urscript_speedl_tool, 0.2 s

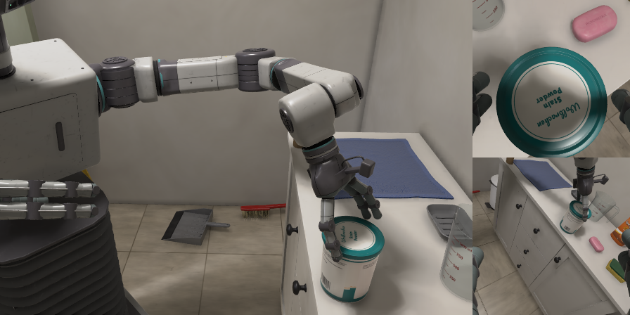R -220 301 404, 71 44 55, 70 -43 -57, 126, tips 0 -75 146, 12 74 147, -12 74 147. L 212 486 561, 41 86 -29, -65 5 -76, 116, tips 0 67 145, 12 -65 147, -12 -66 147. Camera 626, 0 51 86, 100 0 0

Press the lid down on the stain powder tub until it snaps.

speedl(in_tool([0.000, 0.000, 0.000, 0.00, 0.00, 0.00]), a=5) # right
rq_move(0) # right
set_thumb([0.000, 0.000, 0.000]) # right
set_index([0.000, 0.000, 0.000]) # right
set_middle([0.000, 0.000, 0.000]) # right
speedl(in_tool([0.018, -0.010, -0.036, 0.03, 0.01, 0.02]), a=5) # left
rq_move(21) # left
set_thumb([0.000, 0.000, 0.000]) # left
set_index([0.000, 0.000, 0.000]) # left
set_middle([0.000, 0.000, 0.000]) # left
